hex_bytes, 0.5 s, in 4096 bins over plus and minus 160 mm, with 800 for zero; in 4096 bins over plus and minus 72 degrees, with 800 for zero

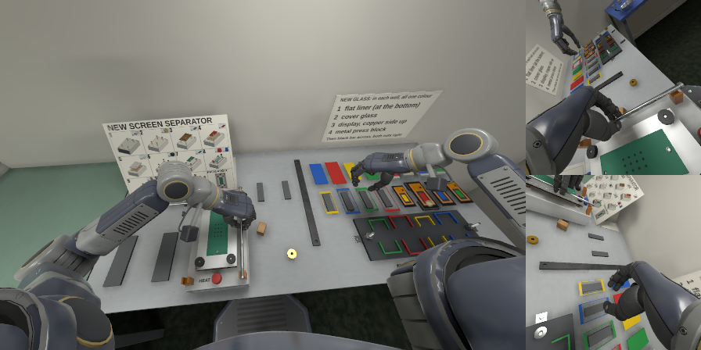R 318 451 317, 0 100 0, -83 0 56, 28, tips 15 25 124, 24 68 125, 6 68 125, -10 41 66, -22 39 59. L -63 496 205, 1 100 -4, -99 0 -14, 3, tips 15 -36 124, 24 -54 126, 6 -55 125, -10 -43 56, -22 -42 51. Base. Head -6 52. Camera 623, 0 78 62, 100 0 0

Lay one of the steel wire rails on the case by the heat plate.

800800800800800800B588008008008008008008008008008008008008008008007F68088C6800800800FFF800800800800800800800800800800800800800800800800800800800800
